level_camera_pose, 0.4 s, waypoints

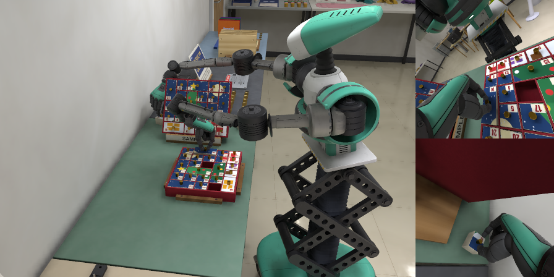R -222 770 1742, -15 99 8, -47 0 -88, 10, tips 15 29 124, 15 64 126, 6 44 74, -9 41 66, -21 39 59. L -10 765 1391, 0 100 5, -96 1 -29, 1, tips 15 -36 125, 16 -58 126, 7 -44 68, -10 -41 60, -22 -41 54. Base. Camera 826, 0 46 89, 100 0 0
R444692685485599508453500412010t500500500i500500500m500500500r500500500l500500500 L497691598500600505404501471001t500500500i500500500m500500500r500500500l500500500 B500500500

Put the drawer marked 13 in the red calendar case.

R445694685484598508452500412010i501499500 L497693598501600501404501471000t501493498i501506498
